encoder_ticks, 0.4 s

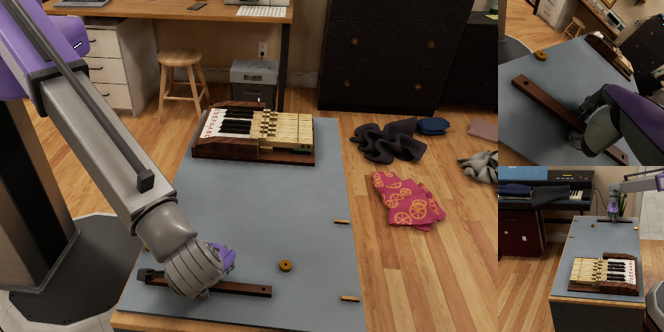R joints 40 67 267 27 -93 -135, 564 -331 24, 0 0 -100, 0 100 0, 28, tips 15 26 122, 24 69 123, 7 69 123, -9 31 78, -18 32 70. Torso joints 688. Base. Camera 699 -758 663, -9 79 -61, 99 12 0
2502,2814,267,2360,992,512,28,15,26,122,24,69,123,7,69,123,-9,31,78,-18,32,70,688,0,0,2048

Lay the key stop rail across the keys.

2502,2814,267,2360,992,512,3,15,33,122,24,60,122,7,61,123,-9,31,78,-18,33,70,688,0,0,2048
